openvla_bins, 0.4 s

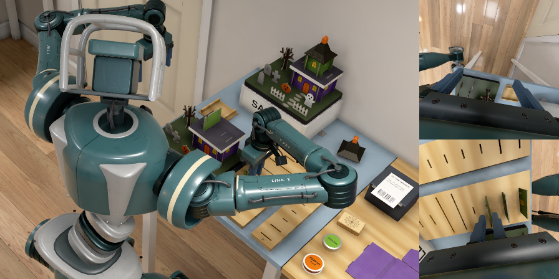R 130 96 1682, -10 70 71, -69 47 -55, 16. L -175 -218 1828, -9 70 71, 69 -47 55, 110. Base. Camera 1320, 9 -70 -71

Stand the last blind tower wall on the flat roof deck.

127 140 142 128 128 128 36 128 128 128 128 128 128 255 128 128 128
